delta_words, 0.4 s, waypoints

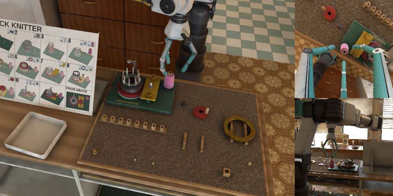R 120 652 782, 0 100 -1, -98 1 19, 67, tips 0 -40 199, 34 20 199, -35 20 199. Base. Camera 1583, 3 72 69, 100 -4 0

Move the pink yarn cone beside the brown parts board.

R left 5 down 11 away 6 tipaway 1 open 1t500500500i500501500m500500500 B500500500
